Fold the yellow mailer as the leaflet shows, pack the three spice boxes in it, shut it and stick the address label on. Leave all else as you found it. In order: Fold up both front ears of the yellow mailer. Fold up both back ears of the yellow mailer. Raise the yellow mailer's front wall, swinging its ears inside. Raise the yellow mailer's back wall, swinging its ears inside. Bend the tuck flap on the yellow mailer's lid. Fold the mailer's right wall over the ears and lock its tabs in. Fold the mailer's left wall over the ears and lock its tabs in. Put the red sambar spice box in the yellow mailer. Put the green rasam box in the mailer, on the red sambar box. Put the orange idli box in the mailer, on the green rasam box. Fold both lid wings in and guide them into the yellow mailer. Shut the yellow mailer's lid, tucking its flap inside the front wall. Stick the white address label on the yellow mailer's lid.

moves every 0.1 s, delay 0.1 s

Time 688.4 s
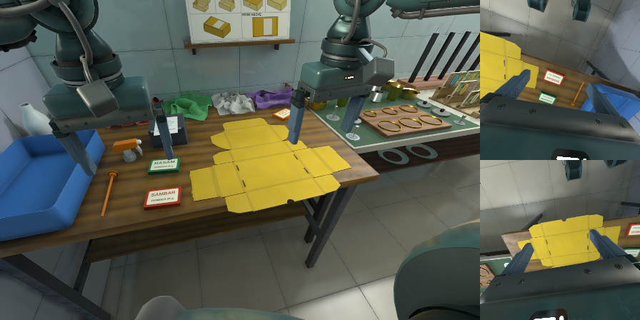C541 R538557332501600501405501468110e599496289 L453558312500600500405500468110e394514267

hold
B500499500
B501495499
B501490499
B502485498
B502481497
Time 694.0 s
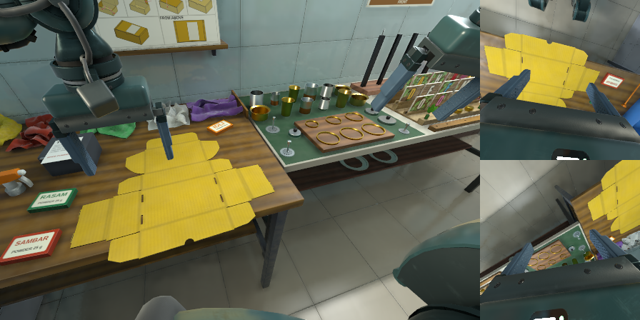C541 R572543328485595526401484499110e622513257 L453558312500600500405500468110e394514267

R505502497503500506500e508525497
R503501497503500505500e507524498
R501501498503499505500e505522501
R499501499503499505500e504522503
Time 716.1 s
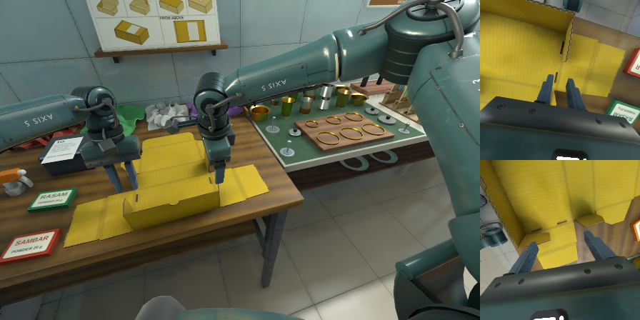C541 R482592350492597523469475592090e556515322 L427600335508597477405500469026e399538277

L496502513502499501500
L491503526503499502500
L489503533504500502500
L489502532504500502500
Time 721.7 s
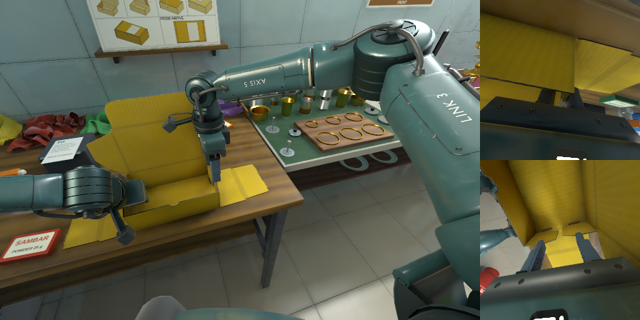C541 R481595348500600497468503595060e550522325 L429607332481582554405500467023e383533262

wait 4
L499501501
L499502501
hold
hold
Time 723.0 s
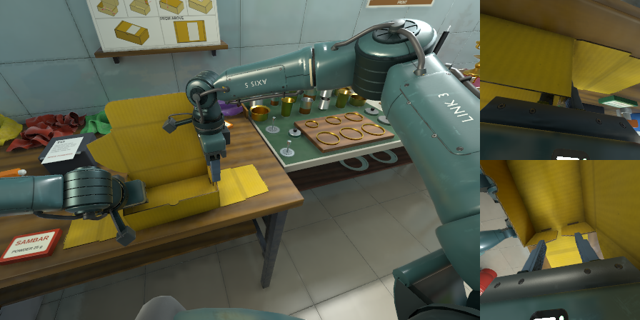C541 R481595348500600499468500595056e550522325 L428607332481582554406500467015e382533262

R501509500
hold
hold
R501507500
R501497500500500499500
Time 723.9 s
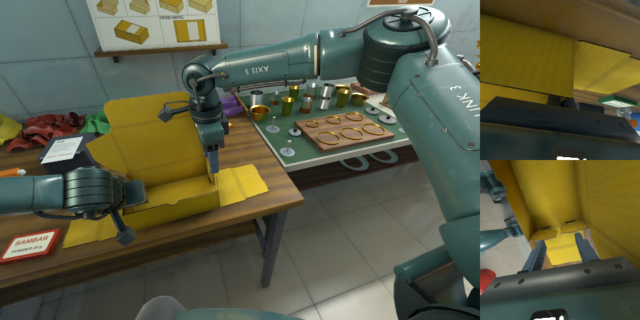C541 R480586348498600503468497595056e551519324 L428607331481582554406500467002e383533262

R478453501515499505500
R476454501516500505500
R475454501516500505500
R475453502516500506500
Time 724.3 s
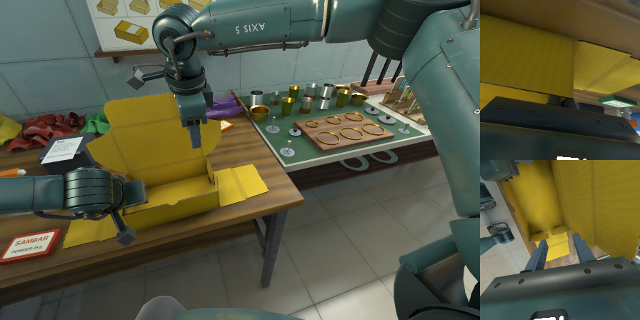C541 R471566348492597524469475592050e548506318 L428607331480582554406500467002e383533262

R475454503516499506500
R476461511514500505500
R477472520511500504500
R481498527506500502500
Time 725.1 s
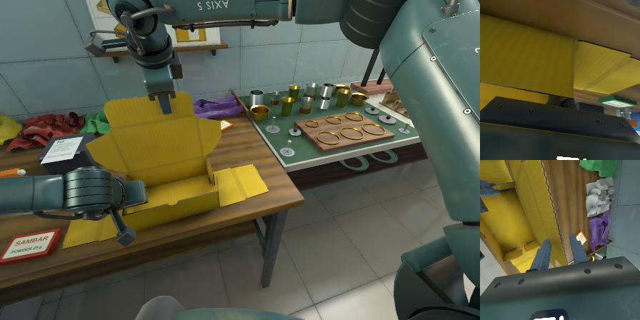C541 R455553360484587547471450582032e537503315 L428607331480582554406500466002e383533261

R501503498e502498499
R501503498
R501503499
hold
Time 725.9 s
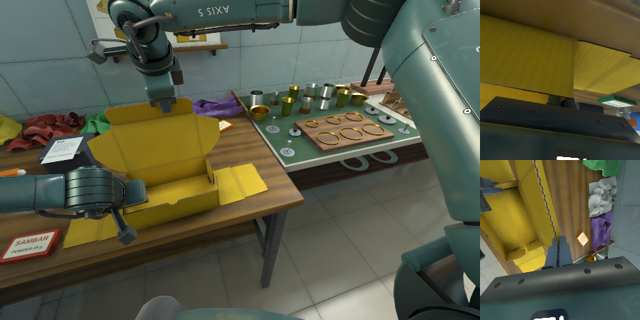C541 R456555359484587547471450582002e537502315 L428607332480582554406500466002e383533262

R493513524518501507500
R492518526519501507500
R493524526518501507500
R494527524517501506500
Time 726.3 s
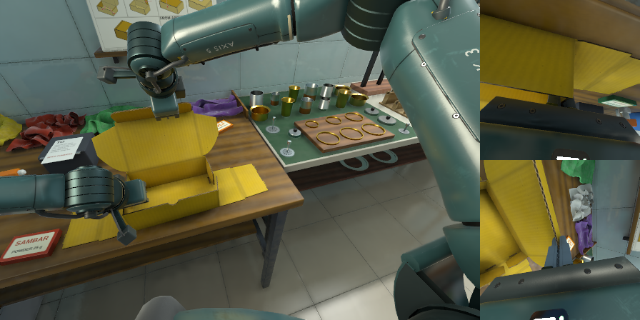C541 R452561369476570567477429566002e537503315 L428607332480582554406499466002e383533262

R495527519514501505500
R497523513510500504500
R501506501502500501500
R505488490493500498500
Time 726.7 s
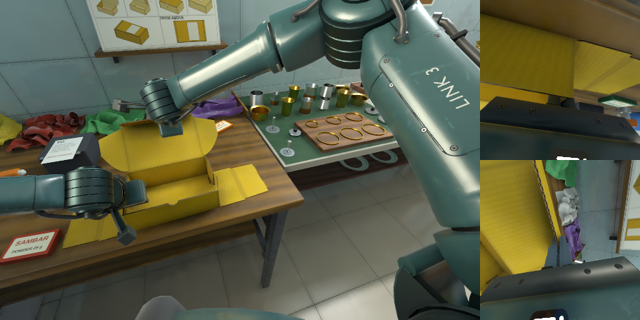C541 R450570375472554579482416551002e533509317 L428607331480582554406499466002e383533262

R508476480487500496500
R510475475487500496500
R511479472489500496500
R511483472491500497500e512484491
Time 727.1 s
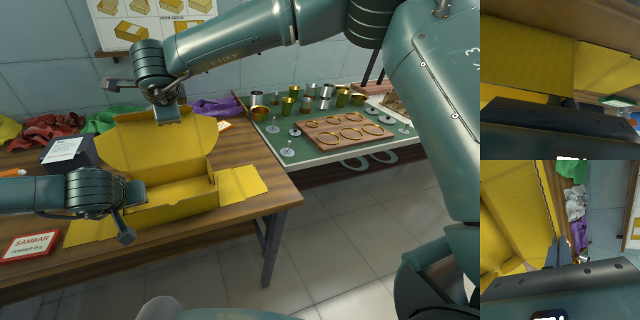C541 R453560366476568569477427564002e537502315 L428607331480582554406499466002e383533262

R509488477493500498500e509487493
R506493484495500499518
R503496492497500499500
hold
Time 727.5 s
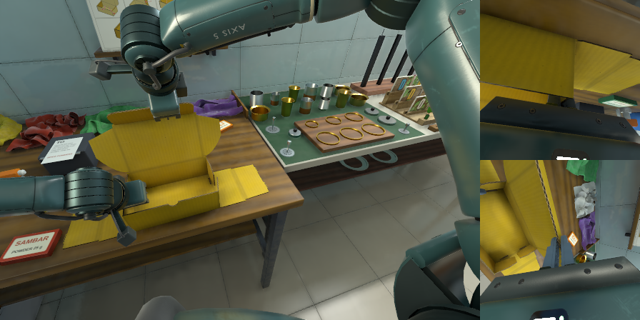C541 R457556358478575562476434571011e540497312 L428607331480582554406500467002e383533262

hold
R500498499
R502489495498499500500
R506481491497498499500
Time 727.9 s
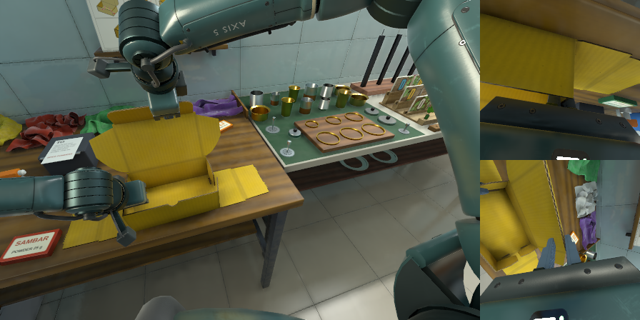C541 R457555357479576562475435572020e541497312 L428607331480582554406500467002e383533262

R520486493498493496500
R534500496499487494500
R542513501500483493500
R543520503501482493500
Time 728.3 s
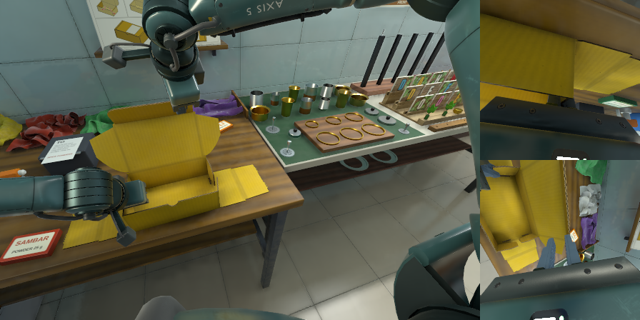C541 R467552354475579557462439569020e551496312 L428607331480582554406500467002e383533262

R542523504501482493500e547514501
R543523504501482493500e547516498
R543522504501481493500e546519496
R542523505501481493480
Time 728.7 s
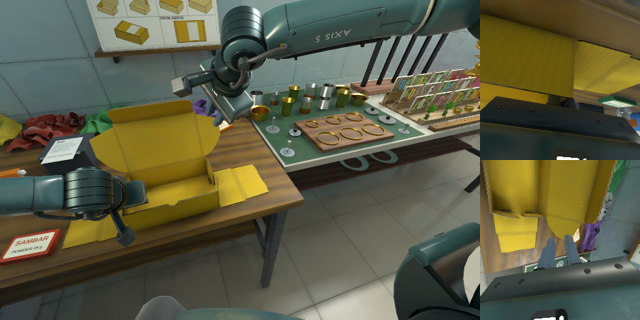C541 R486561356469581551439443554020e572502312 L428607331480582554406500467002e383533262

R539523505501481494500
R535524506501481495500
R525524508500481498500
R516525510499481500500
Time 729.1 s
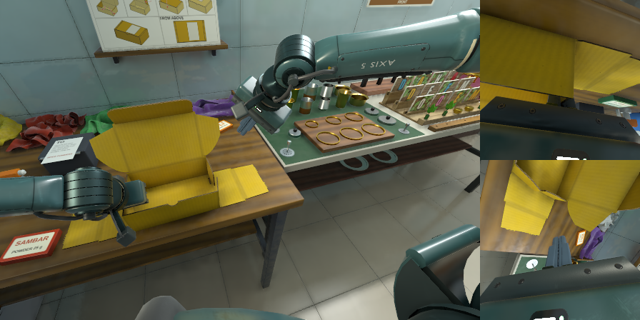C541 R501571358463583542422448534000e590512309 L428607331480582554406500466002e382533262

R512525511499481501500
R511525511498480502500
R510524511498480502500
R510524511498480502500
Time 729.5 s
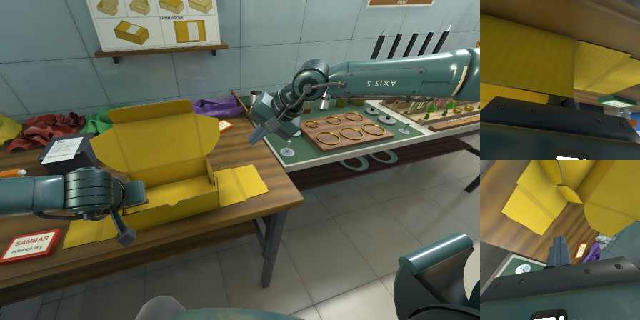C541 R507582363451583527416447512000e597523309 L428607331480582554406500467002e383533262

R510524510499480502500
R512525510499480502500
R512525510498480502500e493517508
R511524510498481502500
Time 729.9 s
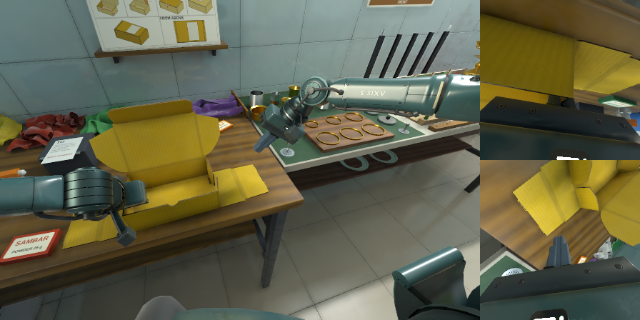C541 R512593367444582509418444490000e597532311 L428607331480582554406500467002e383533262

R509520509499484501500
R507516506500487501500
R504508503500493501500
R501503501
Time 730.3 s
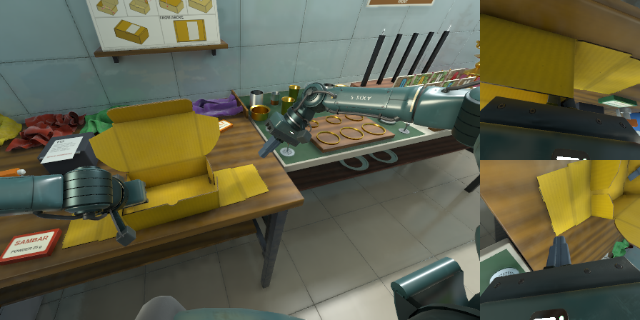C541 R516600370441581495423442473000e593538315 L428607331480582554406500467002e383533262

hold
hold
hold
hold
R499505499 L499500500502500494500
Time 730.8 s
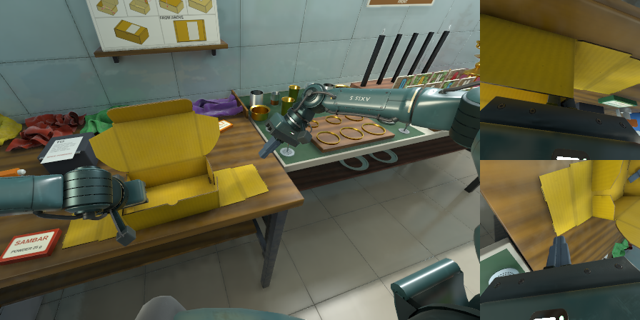C541 R516600370441581495423442473000e593539315 L428607331480582554406500467002e383533262

R497510497 L498500499504500488500
R490514494 L498500499505500485500
R481515493 L498500499504500486500e485505479
R474515490 L499500500503500489500
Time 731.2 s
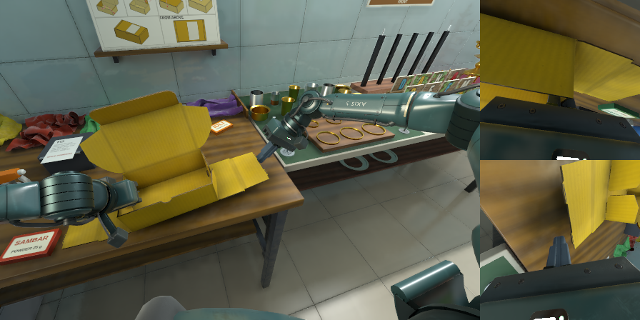C541 R513605368441581495423442473000e592540315 L427607331493580559407517467002e378535255

R470510488 L499500500502500493500
R474498489 L500501500500500498500
R478486491 L501500500499500502500
R480484493 L501500501498500506500
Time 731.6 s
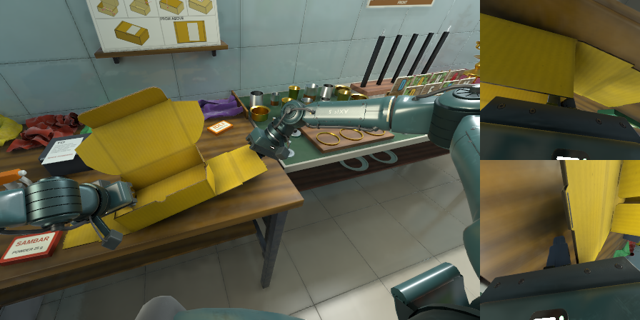C541 R501607364441581495423442473000e587541318 L427608331499580561408523468002e375537251

R480489492 L501501501497500509500
R485497494500500499500 L503501501496500511500
R491502497500500499513 L503501501495500512500
R493502498 L502501501496500510500
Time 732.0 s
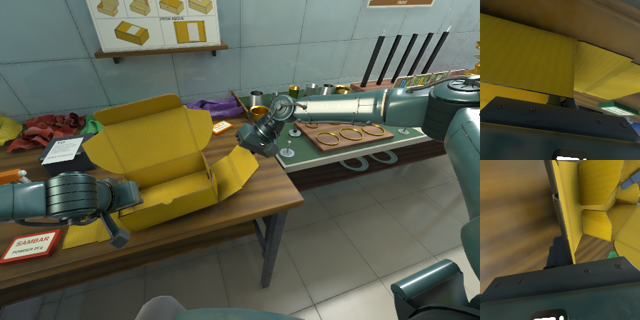C541 R494604361442581495423443473000e584538320 L428608331487581557406509467002e379535257

R492497498501501500524e496494501 L501501501497500508500
R493490499505503502500e502489498 L501501500498500505500
R498483501508507503520
R501480501510508504500
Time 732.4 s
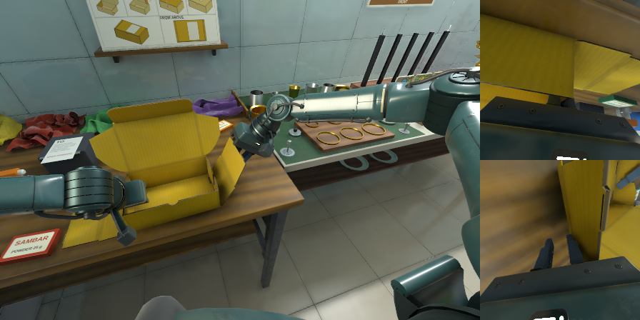C541 R492601361440580500423443473031e583536320 L428607331480582554406499466002e383533262

R498479499510508506520
R491482497510509507500
R485486495509509508510
R481491493508507506500e493484500
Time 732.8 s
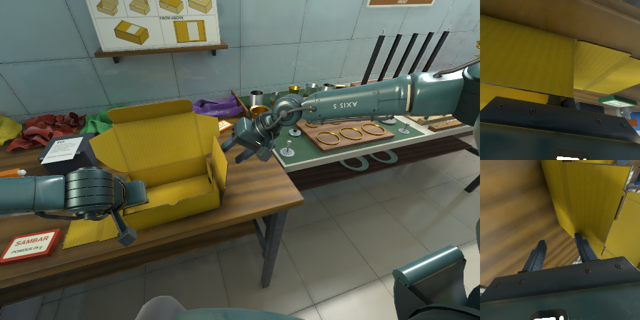C541 R489593360435573520424440474059e588529316 L428607331480582554406499467002e383533262

R482497493507506504500e489488503
R482500492506506502500e489497505
R481502492506505501500e492511507
R479504492506504499500e489515509
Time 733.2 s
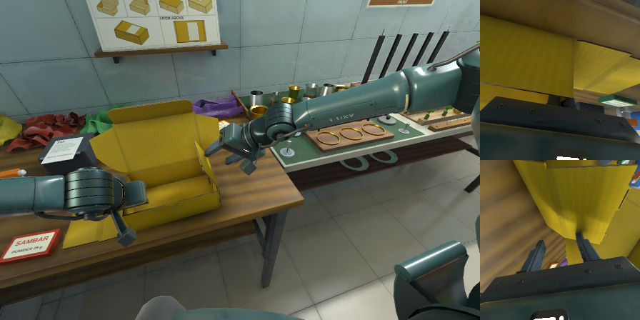C541 R482592358434567534425439475059e584524317 L428607331480582554406499467002e383533262

R481505493506502494500
R483505494505500489497
R487507496505500485500
R493510498506500482497
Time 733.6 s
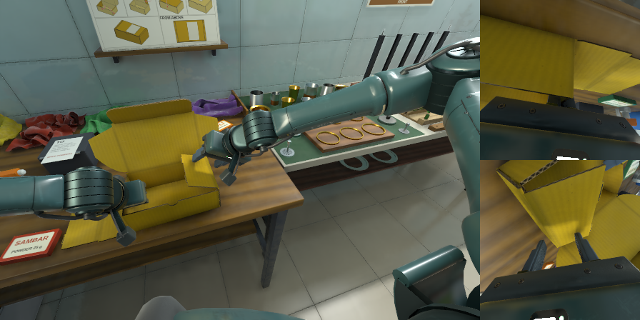C541 R474593355442570541419449472056e577527321 L428607331480582554406499466002e383533262

R497510500506500481500
R499510502506500481497
R500514503506500481500
R502517503507500480496
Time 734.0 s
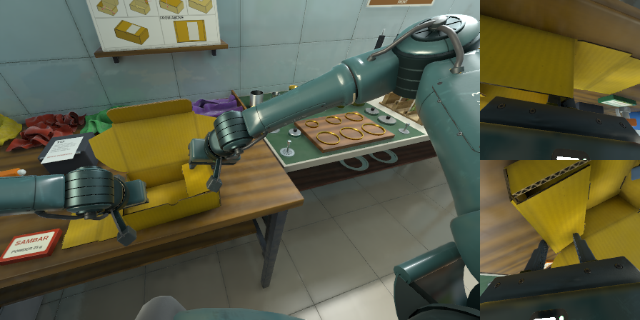C541 R473596355462579548409475468050e563521323 L428607331480582554406499466002e383533262

R504519502507500480500e461494500
R506521502506500480496e464498500
R508521503506500481500e471509502
R508518503505501484500e479515503
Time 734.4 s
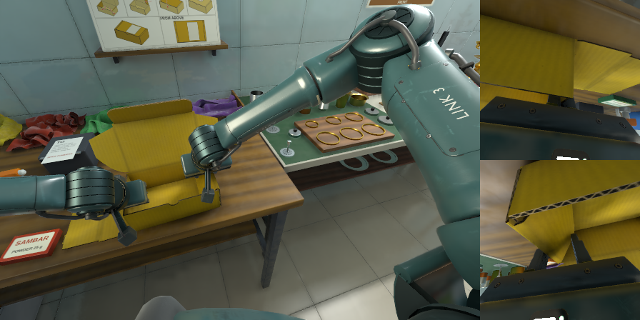C541 R474604356485582556406505467042e548519324 L428608331480582554406499466002e383533262

R506510502503501490500
hold
hold
R505502503500500500486
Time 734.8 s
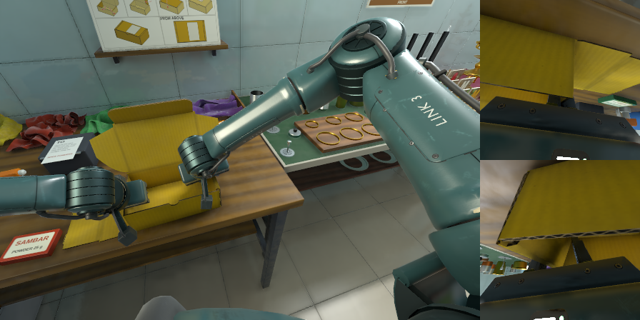C541 R475607356494580559407517468042e542522324 L428607331480582554406499466002e383533262

R506500504500499500470
R508498505499499500500
R508497505499500501500
R506498503499501501500
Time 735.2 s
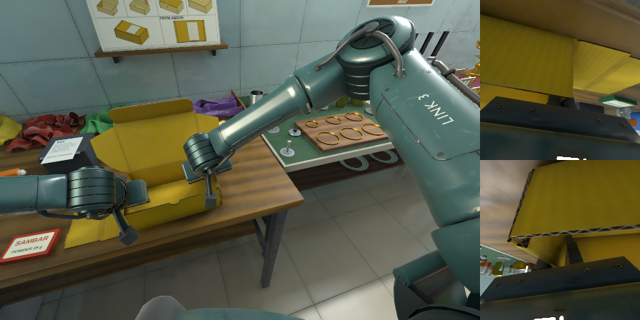C541 R477606357492581558407515466020e544522324 L429607332480582554406499466002e383533262

R502498502
R502498502500501499500
hold
R502503502500501500500
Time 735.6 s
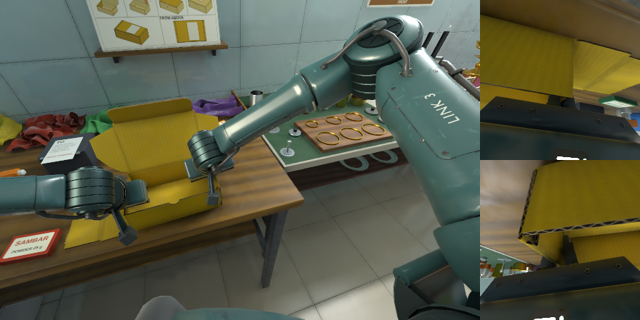C541 R477605357490581557407513466014e547521324 L429607331480582554406500466002e383533262

R501508502500501501500
R501511502
R501513502500501500500
R502514502
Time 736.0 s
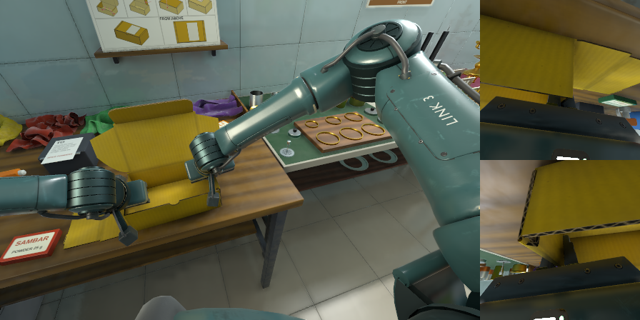C541 R477607357488581557406510466014e547523325 L428608332479581554406499466002e383533263

R502513502500500499510
R502514501
R502513501499501498500
R501512502
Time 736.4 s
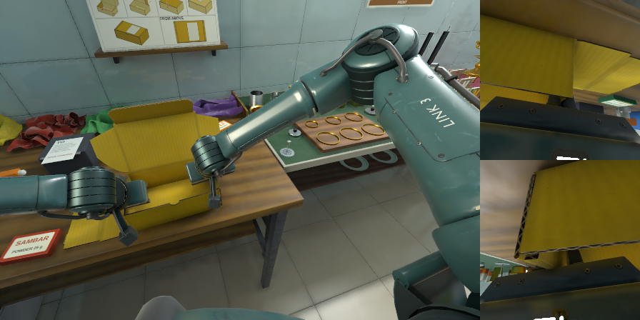C541 R477608357488581557407510466024e547524325 L428607332479581554406499466002e383533263

R501514502
hold
hold
hold
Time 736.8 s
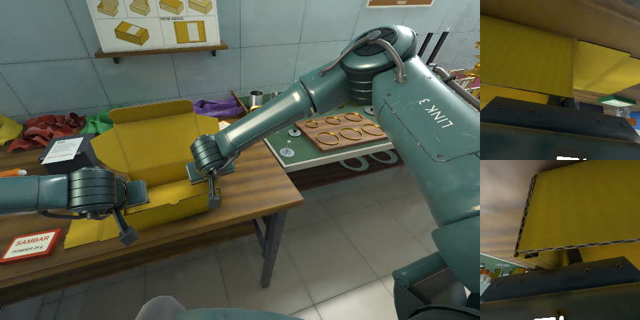C540 R477609357489582556407510466024e547524326 L428608332479581554406499466002e383533263

R499503502500500506500
R498494502499500511476 L499501500499501500522
R498493503500501509500
L499499501
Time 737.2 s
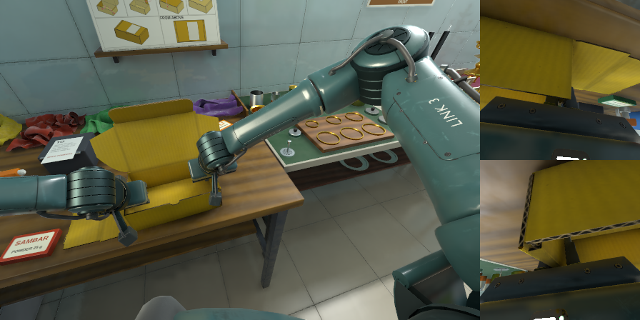C541 R477607357482583553406501466013e551524325 L428608331479582554406498466012e383533262

hold
R500499500 L500498500
L500488500
L500475500
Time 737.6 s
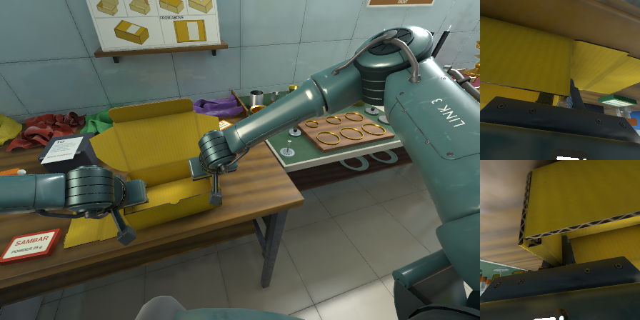C541 R477607357481582554406500466009e552524325 L428607331480582553406498467024e383533262

L500461500e500475492
L499454500e498473488
L491457499499501496500e490480478
L482469497497502490500
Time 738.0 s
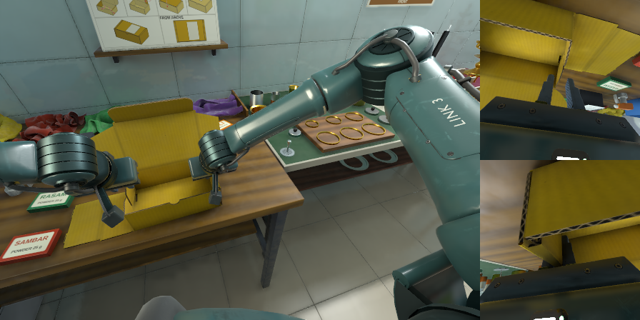C541 R477607357481582554406500466009e552524325 L428590331480582554406499467024e382524259

L474487496496502485500
L470502495495503483476
L468509494494503483500
L467509494494503483500
